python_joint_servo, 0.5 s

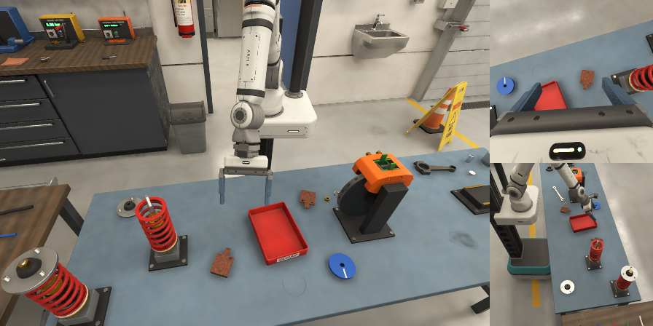R joints 12 25 124 -67 -5 -121, 596 -97 1015, 54 -4 -84, -5 -100 1, 110. Torso joints 583. Base. Camera 1017 -105 1528, -74 1 -67, 1 100 1
arm.servo_j([0.210, 0.432, 2.170, -1.176, -0.082, -2.112])
arm.gripper.move(0.110)
torso.move(0.583)
base.move(0.000, 0.000, 0.000)

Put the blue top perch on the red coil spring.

arm.servo_j([0.076, 0.590, 2.095, -1.253, -0.283, -2.308])
